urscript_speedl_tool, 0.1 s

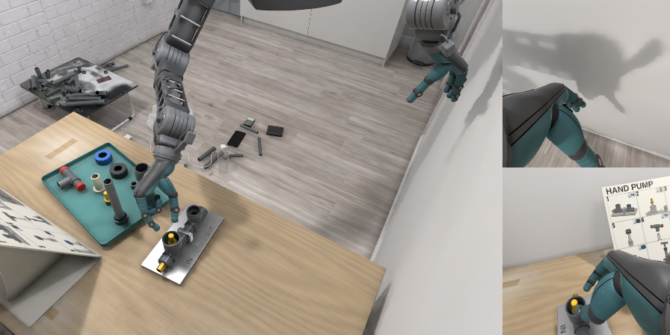R -165 654 465, 35 75 -56, -84 0 -54, 15, tips 15 26 124, 15 69 126, 6 43 75, -10 40 66. L 449 450 695, -6 100 1, -97 -6 -23, 96, tips 15 12 123, 21 -106 124, 4 -106 125, -13 -107 122. Base. Camera 766, 3 71 70, 100 -5 0

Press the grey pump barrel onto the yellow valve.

speedl(in_tool([0.000, 0.000, 0.000, 0.00, 0.00, 0.00]), a=5) # right
rq_move(103) # right
set_thumb([0.010, -0.136, -0.008]) # right
set_index([0.030, 0.131, -0.007]) # right
set_middle([-0.010, 0.209, 0.229]) # right
set_ring([0.000, 0.000, 0.000]) # right
speedl(in_tool([0.000, 0.000, 0.000, 0.00, 0.00, 0.00]), a=5) # left
rq_move(0) # left
set_thumb([0.000, 0.000, 0.000]) # left
set_index([0.000, 0.000, 0.000]) # left
set_middle([0.000, 0.000, 0.000]) # left
set_ring([0.000, 0.000, 0.000]) # left
set_base([0.000, 0.000, 0.00])
